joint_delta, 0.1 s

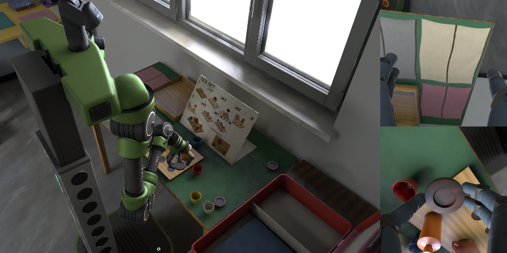R joints -39 -20 131 -37 -93 -119, 332 -103 98, 1 -1 -100, -87 49 -1, 51, tips 0 -34 145, 12 34 147, -12 35 147. L joints 60 11 123 -22 -99 -155, 267 622 224, 0 0 -100, -9 100 0, 126, tips 0 75 145, 12 -74 147, -12 -74 147. Torso joints 595. Base. Camera -243 -979 1338, 42 59 -69, 81 -58 0

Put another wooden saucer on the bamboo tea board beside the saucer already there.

R380528474471426587485t500509498i500492499m500491498 L500500500500501500500 B500500500
